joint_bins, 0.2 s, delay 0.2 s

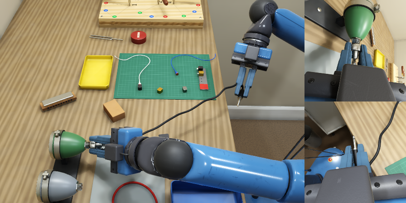R joints 17 -25 139 51 -101 -67, 327 -115 81, 30 70 -64, 92 -40 0, 11. L joints -7 17 86 36 -47 16, 698 41 72, 73 -53 -43, -4 -67 74, 18. Torso joints 609. Base. Camera 593 554 709, -3 -71 -70, -100 4 0

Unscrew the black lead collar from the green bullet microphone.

128 128 128 128 128 128 0 132 129 110 185 133 104 22 128 128 128 128
